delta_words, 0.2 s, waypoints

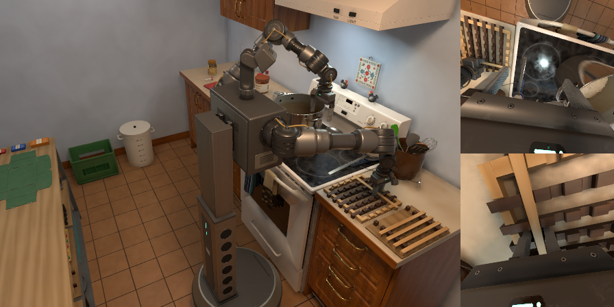R 716 1074 1250, 0 100 -1, -89 0 -45, 27. L 434 730 1448, 0 100 0, -47 0 88, 110. Base. Camera 2000, -1 55 83, 100 1 0

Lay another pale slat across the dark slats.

R left 1 up 3 tipaway 0 L left 1 up 1 tipaway 0 B500500500
